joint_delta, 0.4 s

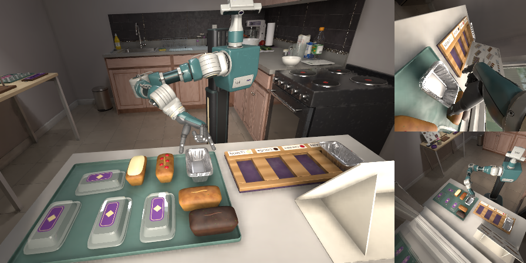R joints 118 116 -113 117 106 -56 -81, 390 -430 107, 49 -20 -85, 41 91 2, 71, tips 15 -12 123, 15 105 124, 6 44 74, -10 40 66, -22 39 60. Torso joints 595. Base. Camera 922 -718 516, -77 42 -49, 50 87 -4

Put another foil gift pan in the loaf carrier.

R489498452488499548468501i500500501m500500500r500500500l500500500 B500500500
